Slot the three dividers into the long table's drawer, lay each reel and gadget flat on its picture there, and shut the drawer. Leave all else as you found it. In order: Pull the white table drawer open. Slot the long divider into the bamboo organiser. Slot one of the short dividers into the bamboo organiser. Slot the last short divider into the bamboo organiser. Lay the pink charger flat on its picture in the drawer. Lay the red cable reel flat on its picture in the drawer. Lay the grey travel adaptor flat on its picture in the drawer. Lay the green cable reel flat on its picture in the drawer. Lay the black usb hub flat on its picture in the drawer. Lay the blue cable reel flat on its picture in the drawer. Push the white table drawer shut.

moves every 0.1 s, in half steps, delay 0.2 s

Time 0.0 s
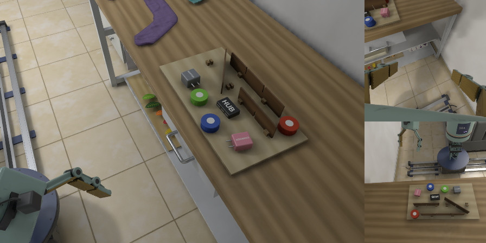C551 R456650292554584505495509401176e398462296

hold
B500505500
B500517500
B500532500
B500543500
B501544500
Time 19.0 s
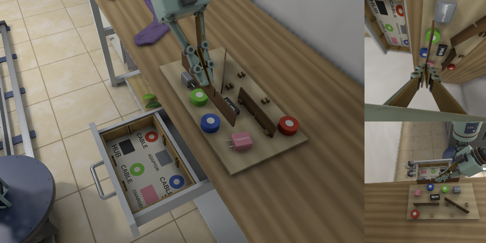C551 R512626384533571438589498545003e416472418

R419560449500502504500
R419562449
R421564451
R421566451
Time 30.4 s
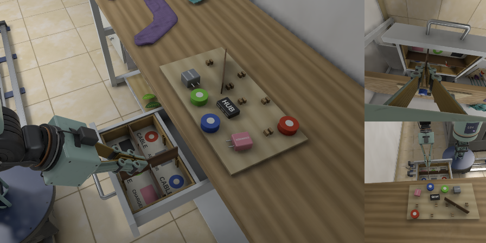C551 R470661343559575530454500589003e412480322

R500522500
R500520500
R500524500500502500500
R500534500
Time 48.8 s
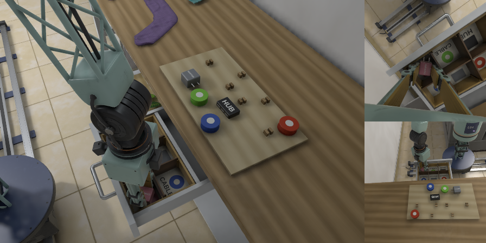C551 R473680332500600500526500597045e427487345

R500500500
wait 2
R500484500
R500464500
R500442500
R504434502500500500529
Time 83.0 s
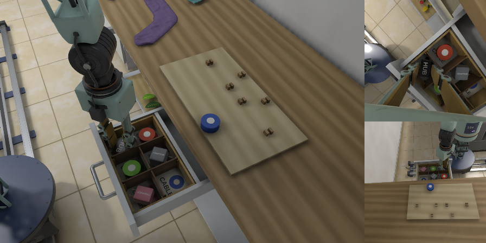C551 R452677372500600500593500464044e425478374

R558428499
R584436499500498502500
R596442500
R606448501500496500500
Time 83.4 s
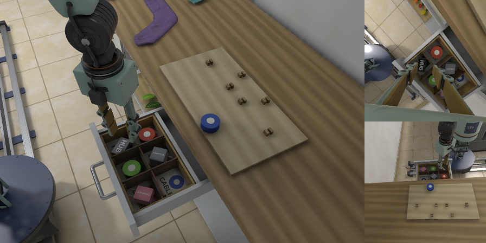C551 R458663372501600500593499464062e416467375

R608452500500496500500
R608458498
R610462500502498498500
R612466500502496496500
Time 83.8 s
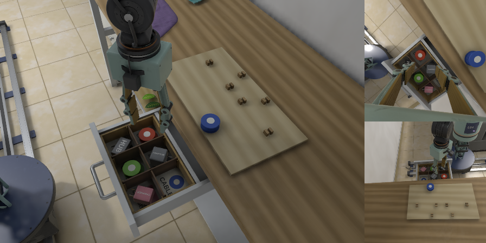C551 R479651372499600500594501466075e416467376

R612470500500496496500
R608476500
R600488501500498496500
R576504501
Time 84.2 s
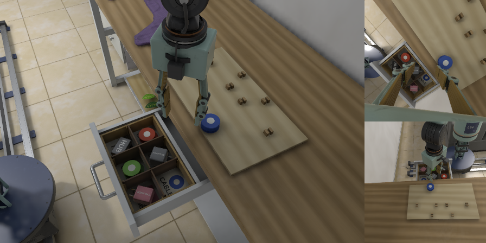C551 R502643372498600500595502468075e422473377

R550516502
R522516502
R508508501
hold
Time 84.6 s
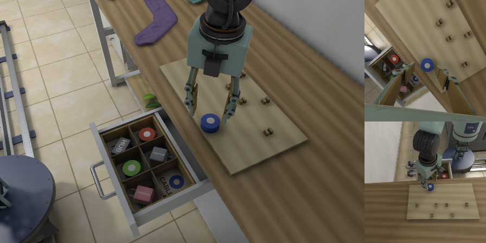C551 R518642372498600500595502469075e429482377

hold
hold
hold
R500514500
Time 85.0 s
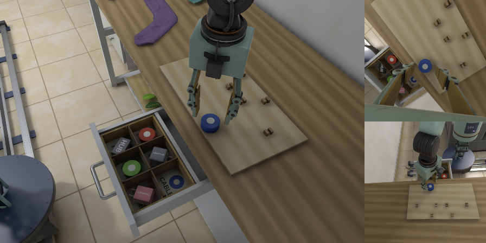C551 R519643372500600500595500469075e429482377

R500530500500500500485
R500538502
R500532502
R500518500
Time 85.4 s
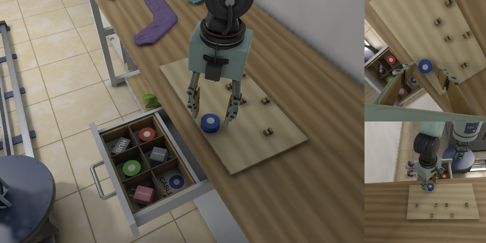C551 R519646372500600500595500469075e430484377

hold
hold
R500500500500500500489
hold
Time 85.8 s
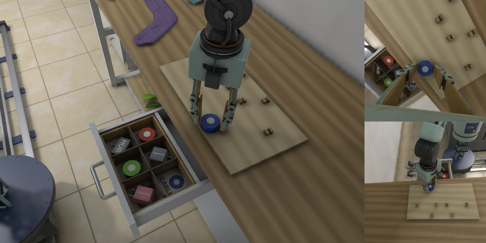C551 R519650372500600500595500469060e432487377

hold
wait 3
R498484498
R491470489
R469470465
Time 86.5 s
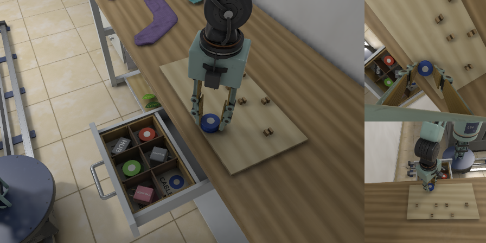C551 R519650372500600500595500469053e432486377

R444488439500502500500
R431506422500504500500
R427514418500506502500
R431532420500506504500
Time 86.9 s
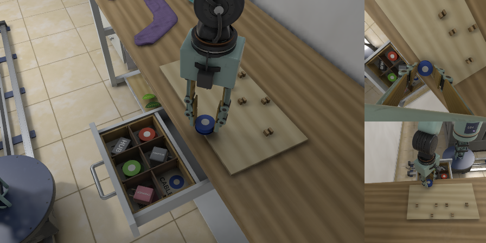C551 R513646365501600500595499469053e427480373

R433544426
R444560437498504502500
R458568452
R475560472
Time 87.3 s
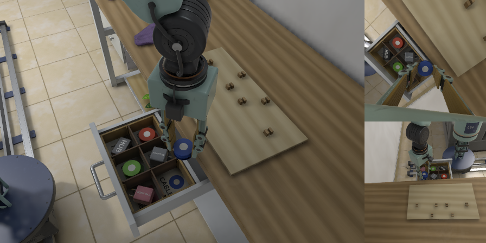C551 R498652348501600501594500465053e423477361

R489544489
R498522500
hold
hold
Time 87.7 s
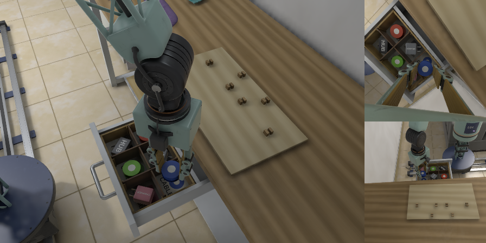C551 R492664341501600501593500464053e426483355

hold
R500512500500502502500
R500526500
R500542500
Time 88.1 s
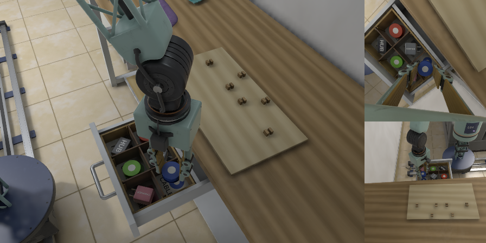C551 R492665342500600500593500464053e426483356

R500546500
R500546500
R500542500500500498500
R500530500
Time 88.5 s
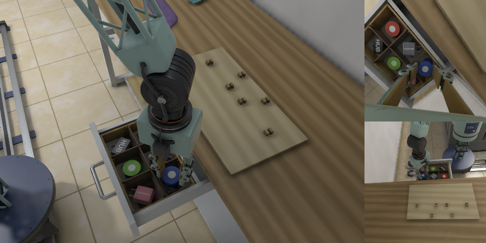C551 R492672342499600500593501463053e430489355

R498518500
R500510500
hold
hold
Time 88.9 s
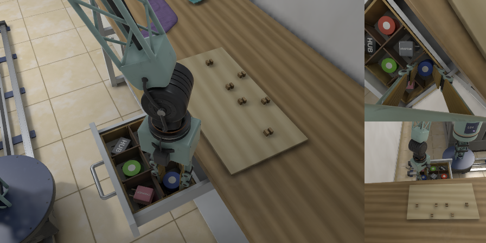C551 R492680342500600500593500463053e433494355

R500502500500500500510
R500502500500500500504
hold
hold
hold
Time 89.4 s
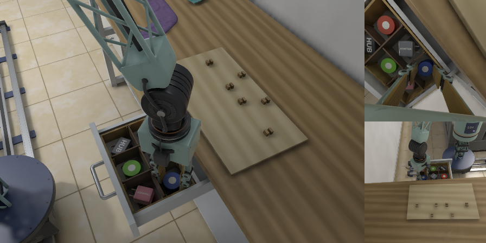C551 R492680342500600500593500463054e433494355

hold
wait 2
R500482500
R500462500
R498442500500498500500
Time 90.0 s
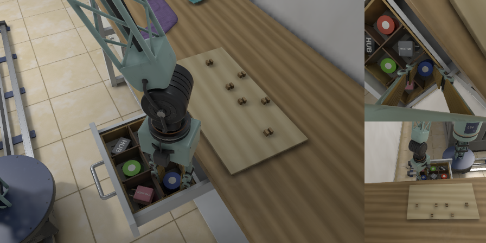C551 R492680342500600500593500463057e433494355

R498438500498496498471
R488440499495486492500
R476446496491476489500
R461458493489470487500
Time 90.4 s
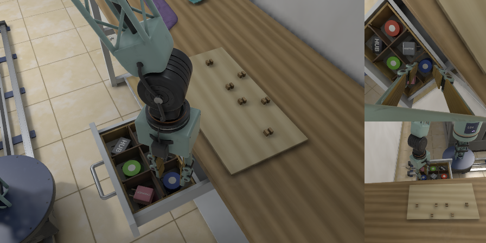C551 R492670342501600499593499465056e428486356

R451466494489468487500
R443476493491466487500
R443480493493466487500
R441488493495466486500
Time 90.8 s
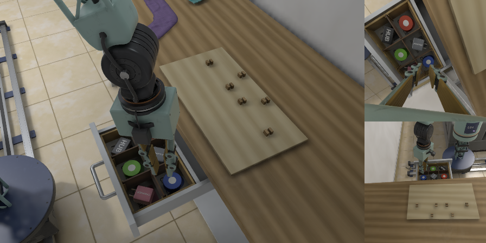C551 R484660341512599494598487485028e419473358

R439490491495468486500
R437494492497468486500
R437498495501470486500
R434506498505470486500
